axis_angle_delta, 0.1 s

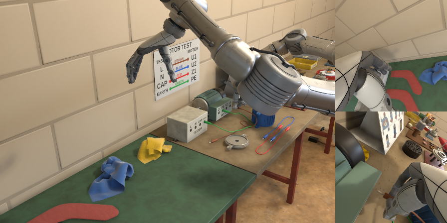R 660 -436 58, 15 6 -99, -16 -98 -9, 0, tips 18 42 121, 19 62 122, 7 49 68, -11 46 60. L 611 453 512, 0 0 -100, -89 -46 0, 104, tips 9 10 133, 25 -112 135, 6 -113 135, -11 -113 131. Camera 64 1250 833, 48 -77 -41, -85 -52 -2

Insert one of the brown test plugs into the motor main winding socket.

right position: 0.5 0.0 -0.1; thumb: 0.3 3.1 -1.7; index: 0.7 -2.9 -2.0; middle: 0.0 0.0 0.0; ring: 0.0 0.0 0.0
left position: 0.1 0.0 0.0
